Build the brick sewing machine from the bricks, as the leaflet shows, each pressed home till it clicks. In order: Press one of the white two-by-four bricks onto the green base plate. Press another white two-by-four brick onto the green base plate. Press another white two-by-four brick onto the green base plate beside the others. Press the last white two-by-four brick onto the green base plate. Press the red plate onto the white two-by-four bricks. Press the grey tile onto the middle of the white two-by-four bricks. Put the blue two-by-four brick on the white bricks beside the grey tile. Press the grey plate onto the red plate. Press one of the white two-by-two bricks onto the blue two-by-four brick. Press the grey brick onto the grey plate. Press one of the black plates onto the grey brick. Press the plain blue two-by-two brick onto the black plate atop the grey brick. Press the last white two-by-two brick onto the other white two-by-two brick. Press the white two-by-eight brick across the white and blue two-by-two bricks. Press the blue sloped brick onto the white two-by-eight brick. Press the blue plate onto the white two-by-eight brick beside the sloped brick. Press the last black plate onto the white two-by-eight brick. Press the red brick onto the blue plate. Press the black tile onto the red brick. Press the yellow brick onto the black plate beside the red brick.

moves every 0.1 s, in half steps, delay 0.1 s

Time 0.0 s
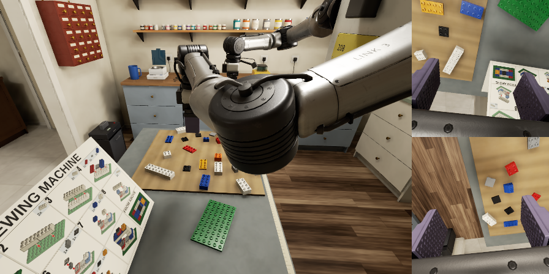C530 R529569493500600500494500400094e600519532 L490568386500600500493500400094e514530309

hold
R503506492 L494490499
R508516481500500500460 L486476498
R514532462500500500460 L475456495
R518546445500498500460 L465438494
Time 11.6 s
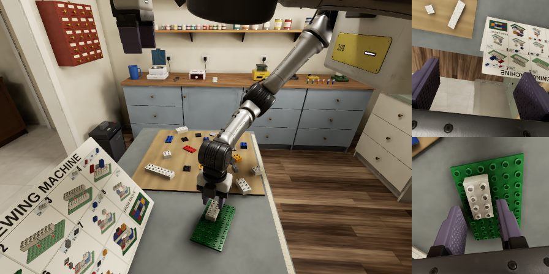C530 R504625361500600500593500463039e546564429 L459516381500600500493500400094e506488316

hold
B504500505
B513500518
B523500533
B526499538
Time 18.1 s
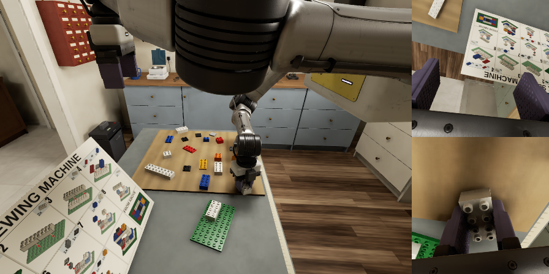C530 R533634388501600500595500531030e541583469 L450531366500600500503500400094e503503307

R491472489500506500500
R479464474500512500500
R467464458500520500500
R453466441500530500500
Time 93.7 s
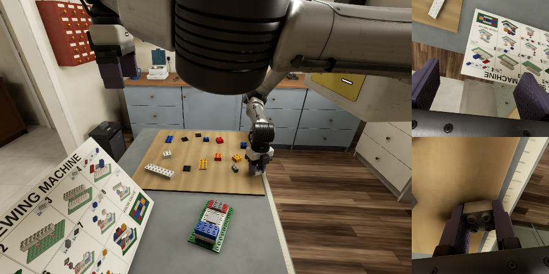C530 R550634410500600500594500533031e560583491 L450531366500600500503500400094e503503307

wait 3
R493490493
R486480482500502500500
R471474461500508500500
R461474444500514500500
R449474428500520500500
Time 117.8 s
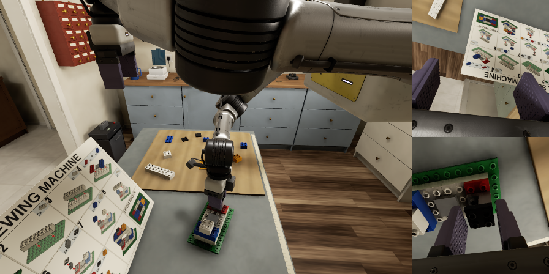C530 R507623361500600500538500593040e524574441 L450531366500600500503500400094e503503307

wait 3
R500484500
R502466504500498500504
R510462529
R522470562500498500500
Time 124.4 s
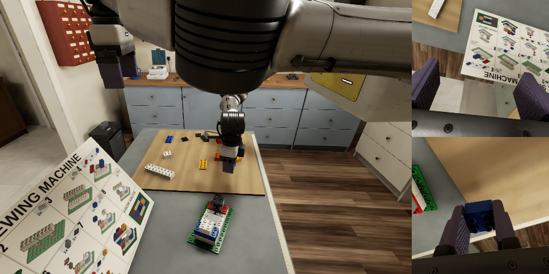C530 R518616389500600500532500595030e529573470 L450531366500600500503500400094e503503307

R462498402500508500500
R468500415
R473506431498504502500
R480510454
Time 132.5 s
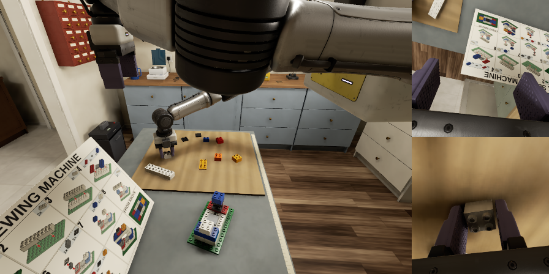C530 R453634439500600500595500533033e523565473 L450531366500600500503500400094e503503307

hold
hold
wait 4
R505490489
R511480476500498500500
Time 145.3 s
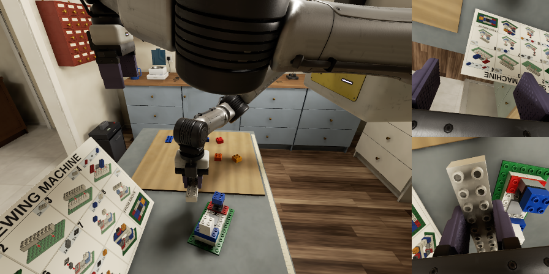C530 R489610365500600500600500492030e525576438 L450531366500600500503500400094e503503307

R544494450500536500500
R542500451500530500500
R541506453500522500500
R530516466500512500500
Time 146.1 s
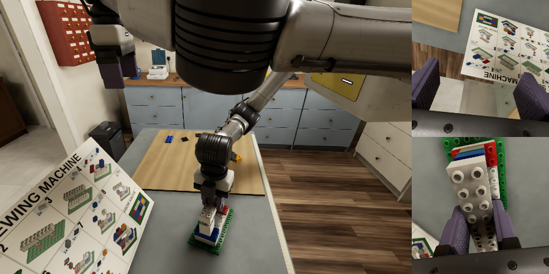C530 R503613350500600500593500462030e534581424 L450531366500600500503500400094e503503307

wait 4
R500506500
R500514500500502500500
R500514500
R500508500
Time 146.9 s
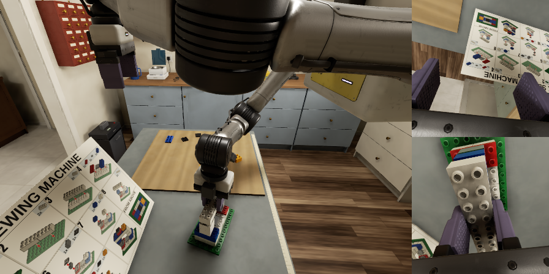C530 R503614350500600500592500462030e534581424 L450531366500600500503500400094e503503307

R498502498
R498502496
R502502498
R504502502
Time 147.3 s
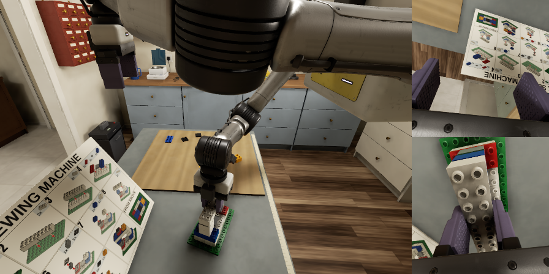C530 R503615349500600500592500462030e534581424 L450531366500600500503500400094e503503307

R503502506
R499502506
R496502500
R498502496
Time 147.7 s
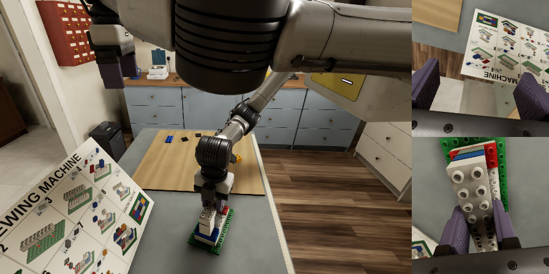C530 R503615350500600500592500462030e534581424 L450531366500600500503500400094e503503307

R500504496
R502506500
R502512502
R502516502
R502520502
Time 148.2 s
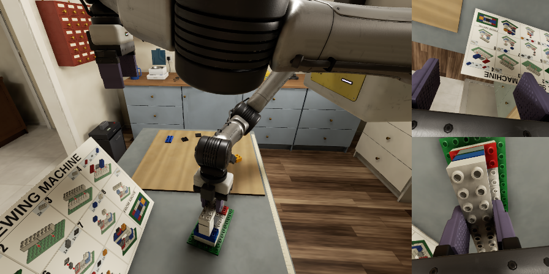C530 R503615349500600500592500462030e534581424 L450531366500600500503500400094e503503307

R502524502
hold
hold
R502510500
R500502500500500498510
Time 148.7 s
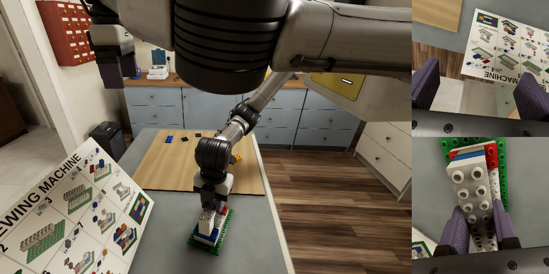C530 R503616349500600500592500462030e534581424 L450531366500600500503500400094e503503307

R500500500500500498509
hold
hold
hold
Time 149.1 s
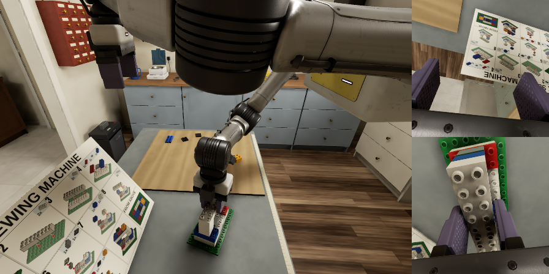C530 R503616349500600500592500462039e534581424 L450531366500600500503500400094e503503307

hold
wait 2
R500484500
R500468502500500500504
R498452516
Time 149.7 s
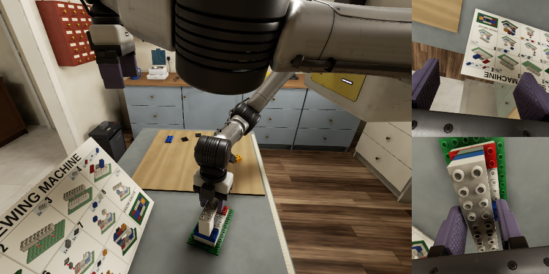C530 R503613349500600500592499462039e534581424 L450531366500600500503500400094e503503307

R496446537500498500500e472484538
R496454569500494500500e453474578
R496472595500492500500e447464611
R495488609502490500500e453456629
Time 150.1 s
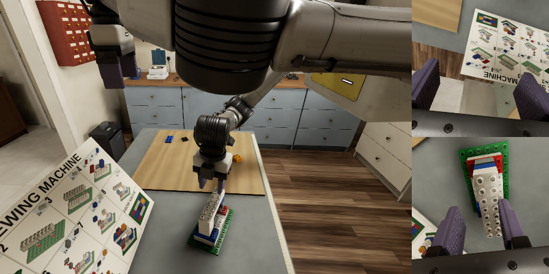C530 R503604357500600499593500463043e528578432 L450531366500600500503500400094e503503307

R497498611502490500500e459446630
R497506611500490498500e477450626
R496510613500490498500e502468617
R495512611500490498500e521480608
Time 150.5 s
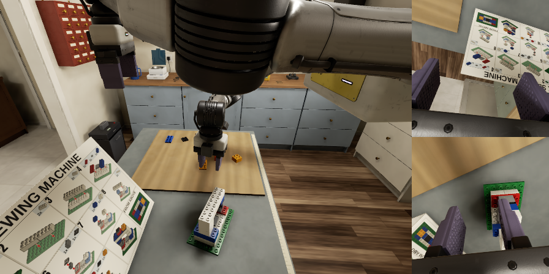C530 R501603383500600500596500471043e520568459 L450531366500600500503500400094e503503307

R499516609500488498500
R497516609500488500500
R497518609502490500500
R497520607502490500500
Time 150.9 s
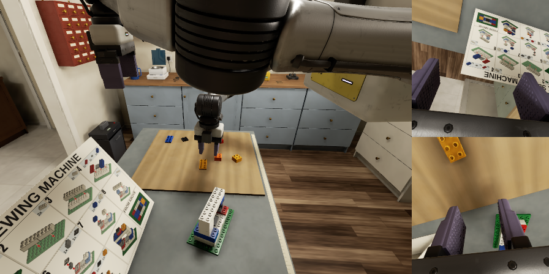C530 R501606406500600500598500479043e526564481 L450531366500600500503500400094e503503307

R497522607500490500500
R495522607500490500500
R495522607500490500500e555476572
R497524605500488500500
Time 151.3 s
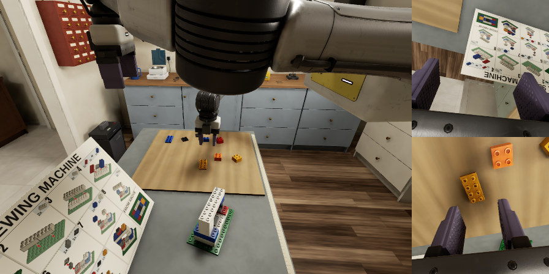C530 R500611429500600500599500487043e536558499 L450531366500600500503500400094e503503307

R499528605500488500500
R497530607500490500500
R495530605500490500500
R496530601502490500500
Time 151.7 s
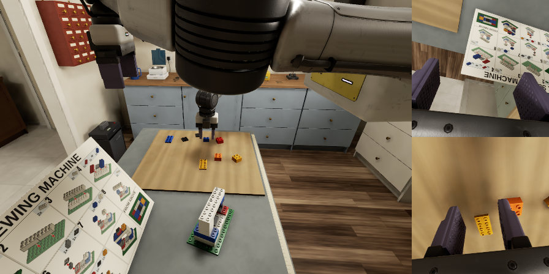C530 R499617451500600500600500495043e547552512 L450531366500600500503500400094e503503307

R497530593502492500500
R498530581500496500500
R498528565
R499524542
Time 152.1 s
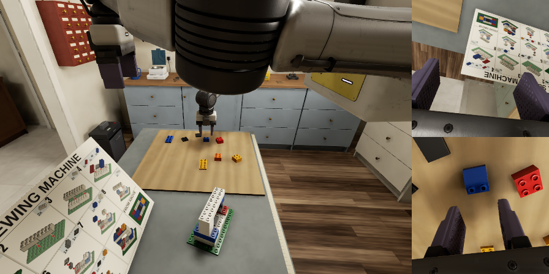C530 R498623470500600500600500500043e555547520 L450531366500600500503500400094e503503307

R499520524
R499512510
hold
R500500500
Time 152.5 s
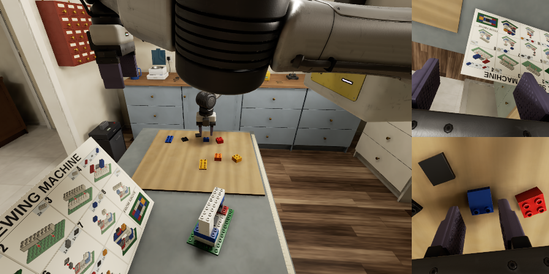C530 R498626475500600500600500499043e556546521 L450531366500600500503500400094e503503307

hold
R500502500
R500510500500498500500
R500520500
R500530500
R502536500
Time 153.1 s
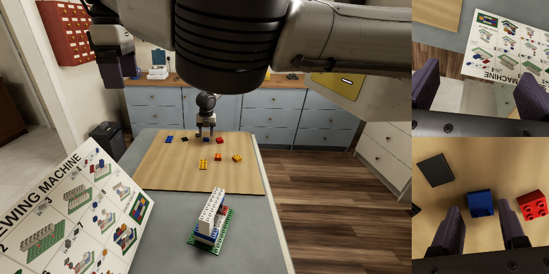C530 R498629475500600500600500500043e556547520 L450531366500600500503500400094e503503307

R502532500
R502522500
R498510500
hold
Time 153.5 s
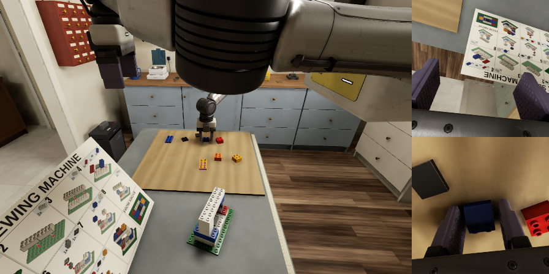C530 R498635475500600500600500500043e556550518 L450531366500600500503500400094e503503307

hold
R500500500500498500460
R500500500500498500460
R500500500500500500460
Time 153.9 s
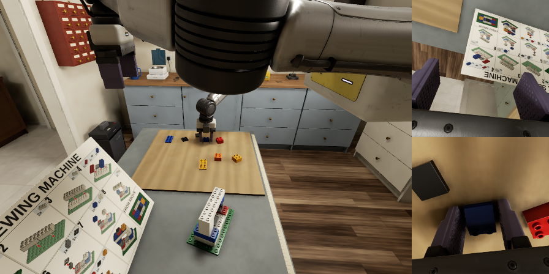C530 R498635475500600500600500501043e556551518 L450531366500600500503500400094e503503307

hold
R500500500500500500460
hold
hold
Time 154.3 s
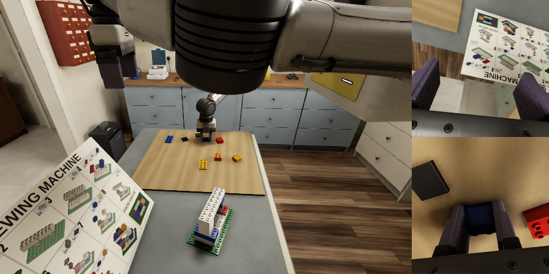C530 R498635475500600500600500501031e556551518 L450531366500600500503500400094e503503307

hold
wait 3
R501488490
R503478473500502500500
R504468449500504500500
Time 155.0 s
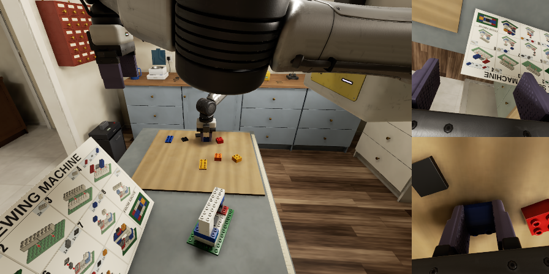C530 R498634473500600500600500501031e556551518 L450531366500600500503500400094e503503307

R505464427500504500500
R507462408500508500500
R508462398500512500500
R507464392500512500500e457526459
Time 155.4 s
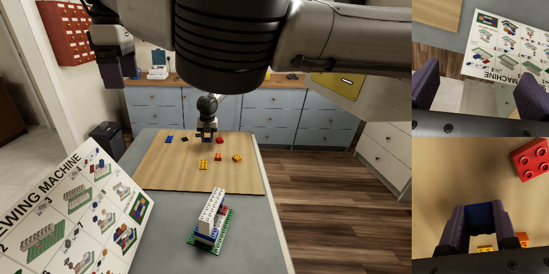C530 R500626457500600500600500496031e552553515 L450531366500600500503500400094e503503307

R507466390500512500500
R509466390500512498500
R509468390500512498500
R509470388500512500500
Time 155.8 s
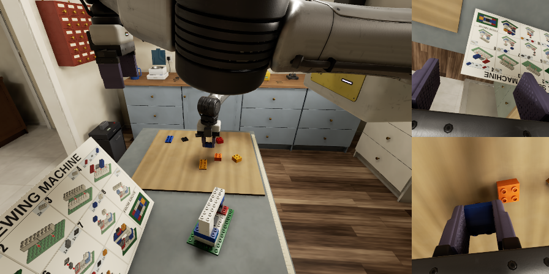C530 R502619434500600500599500487031e543559505 L450531366500600500503500400094e503503307

R507470388500514500500
R509472390500512500500
R509474390500512500500
R509474388498512500500
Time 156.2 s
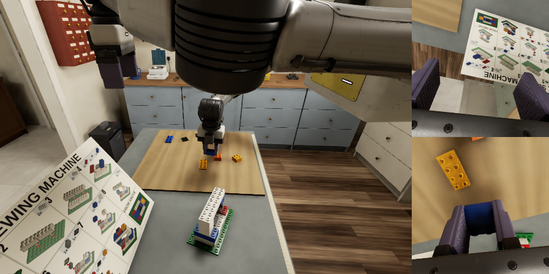C530 R503612411500600500597500478031e534566489 L450531366500600500503500400094e503503307

R508476386498512500500
R509478388500512500500
R509482388500512500500
R509486390500512500500
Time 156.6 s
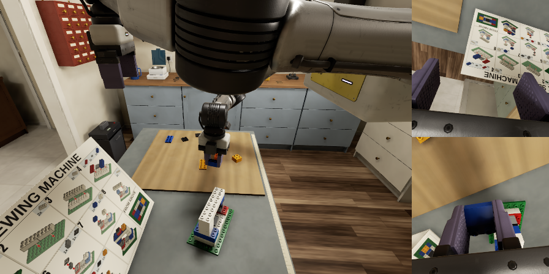C530 R505608390500600500595500470031e526572468 L450531366500600500503500400094e503503307

R509490394500510500500
R507498408500508502500
R505506425
R504514451
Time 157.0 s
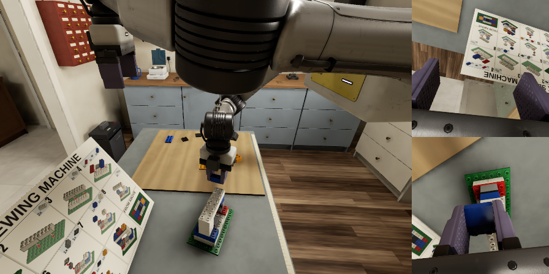C530 R507606366500600501593500462031e523573446 L450531366500600500503500400094e503503307

R503518473498500500500
R501514490
hold
hold
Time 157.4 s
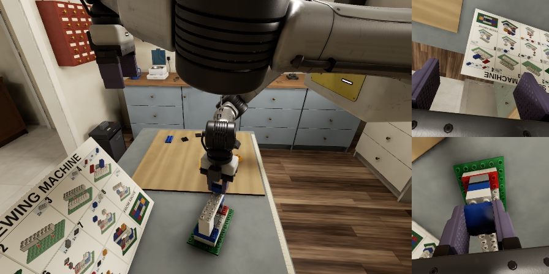C530 R507609360500600500592500462031e524574440 L450531366500600500503500400094e503503307

hold
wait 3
R500506502
R502512502
R502512500
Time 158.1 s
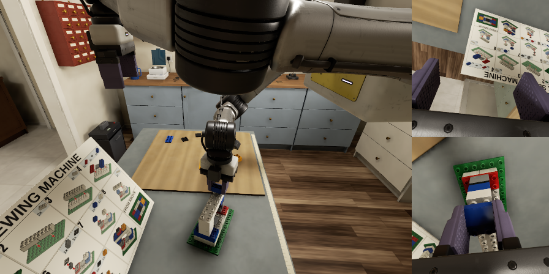C530 R507610361500600500592500462031e524574440 L450531366500600500503500400094e503503307

R500508498
hold
R498502496
R502502498
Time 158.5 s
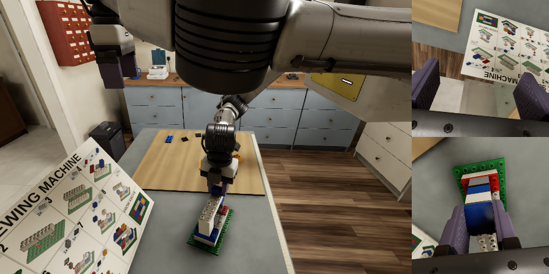C530 R508611360500600500592500462031e525575440 L450531366500600500503500400094e503503307

R504500500
R502500504
R497502506
R494500501
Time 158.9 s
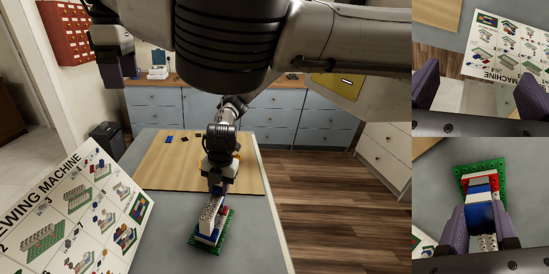C530 R508611360500600500592500462031e525575440 L450531366500600500503500400094e503503307

R498500496
R502502496
R502506500
R502510502
R502514502
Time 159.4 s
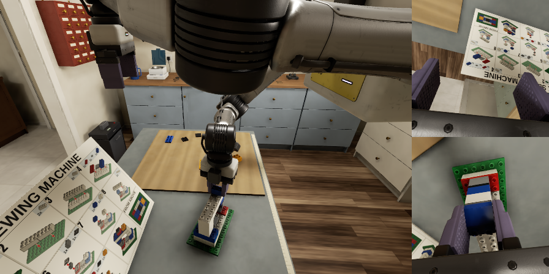C530 R507611360500600500592500462031e525575440 L450531366500600500503500400094e503503307

R502516502
hold
hold
R500506502
R500500500502502500510
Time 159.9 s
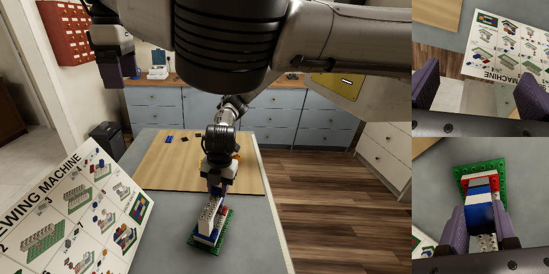C530 R507612360500600499592500462031e525575440 L450531366500600500503500400094e503503307

R500500500502502500509
R500500500500500500500
hold
hold
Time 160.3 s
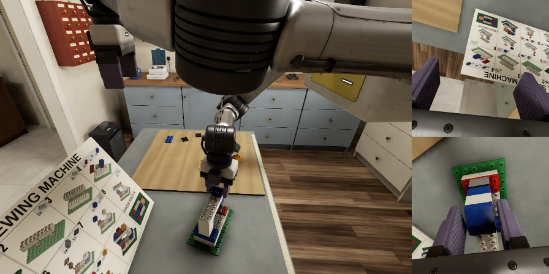C530 R507612360500600500592500462040e525575439 L450531366500600500503500400094e503503307

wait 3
R500484500e490490501
R500466500500500500504
R495442505e476474505
R492432515e460454517
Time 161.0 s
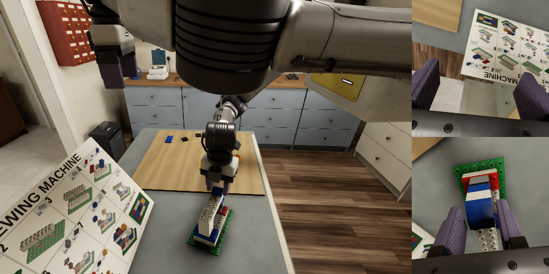C530 R507608360500600500592500462040e523573440 L450531366500600500503500400094e503503307

R477436545500498500500e446430551
R463452577500496500500e445420581
R453472596500494498500e467436595
R452486599500492498500
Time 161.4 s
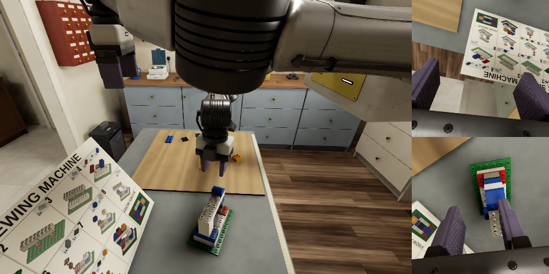C530 R503596369499600500593501463044e513561449 L450531366500600500503500400094e503503307

R451496597500490498500
R452502599502490500500
R452506601502492500500
R452508601500492500500
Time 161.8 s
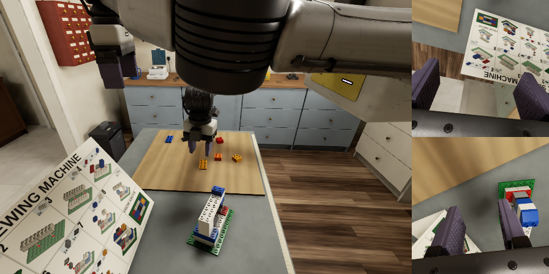C530 R492594390500600500595500469044e513554468 L450531366500600500503500400094e503503307

R452512599500492500500
R452514599500492500500
R451516597500492500500
R452518599500492500500
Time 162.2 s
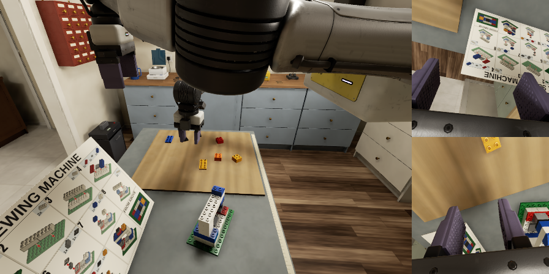C530 R482596411500600500597500475044e518550484 L450531366500600500503500400094e503503307

R451522597500490500500
R453524596500490502500
R453526594500492502500
R453528596500492500500
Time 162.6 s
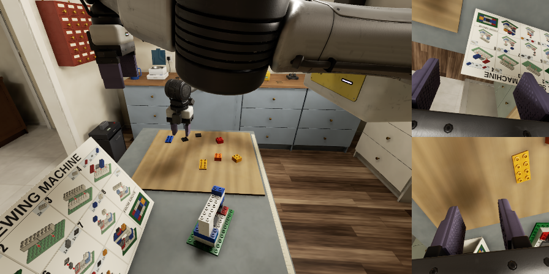C530 R472601431500600500598500482044e523547494 L450531366500600500503500400094e503503307

R453530594502492500500
R455532594502492500500
R455536592500492500500
R455542590500492502500
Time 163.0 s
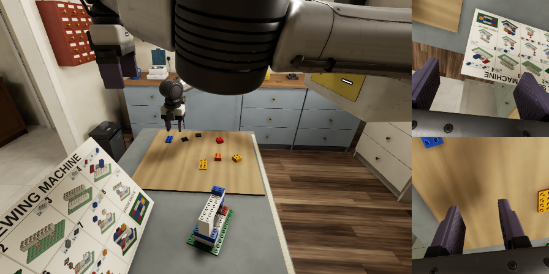C530 R462607451501600500599499488044e526546499 L450531366500600500503500400094e503503307

R458546584500492502500
R461550577500492500500
R469550562
R477548545
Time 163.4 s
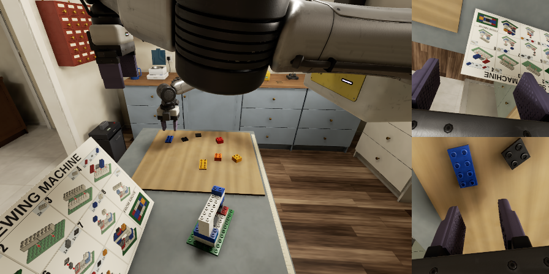C530 R453617470501600500600499494044e526548497 L450531366500600500503500400094e503503307

R487542524
R493532509
R498518500
hold
